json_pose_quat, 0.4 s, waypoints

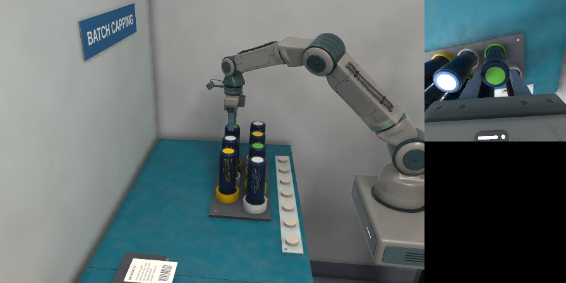R 606 -253 202, 0 0 -100, -6 -100 0, 54. Base. Camera 500 1059 756, 12 -89 -43, -99 -14 0
{"arm": {"position": [0.606, -0.253, 0.202], "rotation": [0.002, -0.999, 0.032, 0.002], "gripper": 0.054}, "base": [0.000, 0.000, 0.000]}

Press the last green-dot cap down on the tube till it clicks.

{"arm": {"position": [0.606, -0.253, 0.211], "gripper": 0.066}}
